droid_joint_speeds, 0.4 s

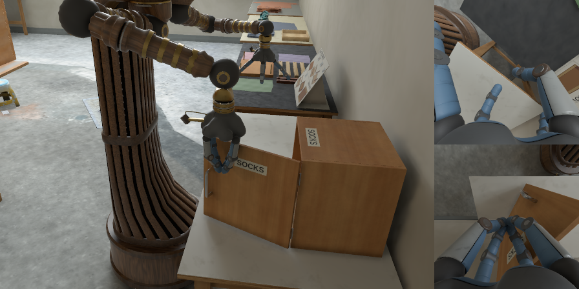R joints 104 106 -105 109 101 -71 -43, 410 -705 1067, 0 -1 -100, 72 69 0, 1, tips 0 -11 180, 12 0 180, 0 10 181, -11 0 181. L joints 84 73 -94 123 74 -96 -54, 514 432 980, 0 0 -100, 5 100 0, 40, tips 0 30 179, 146 0 158, 0 -29 179, -145 0 158. Torso joints 384. Base. Camera 505 -1692 1655, -10 88 -46, 99 12 2

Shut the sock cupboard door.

[-0.13, 0.04, 0.04, 0.37, -0.10, 0.13, 0.53, 1.00, 0.000, 0.000, 0.000, 0.000, 0.000, 0.000, 0.000, 0.000, 0.000, -0.001, -0.003, 0.000, 0.00, 0.00, 0.00, 0.00, 0.00, 0.00, 0.00, 0.80, 0.000, 0.000, 0.000, 0.000, 0.000, 0.000, 0.000, 0.000, 0.000, 0.000, 0.000, 0.000, 0.002, 0.000, 0.000, 0.000]
